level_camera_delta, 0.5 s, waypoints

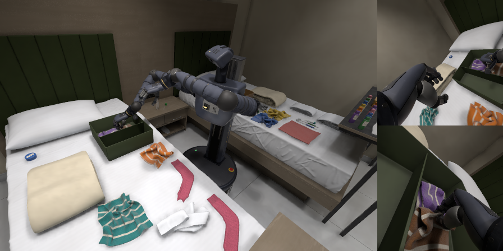R -469 806 1091, -22 97 1, -90 -20 -39, 0, tips 8 34 124, 21 47 125, 3 51 127, -13 48 122, -27 49 110. L -194 466 895, -25 97 -5, 95 26 17, 38, tips 15 -20 124, 21 -73 125, 4 -73 125, -13 -74 122, -27 -76 109. Base. Camera 1437, 4 56 83, 100 -7 0

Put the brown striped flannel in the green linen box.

R498502499499500500500t512542478i497478488m503485491r500499499l500501500 L500500500t500500500i500500500m500500500r500500500l500500500 B500500500
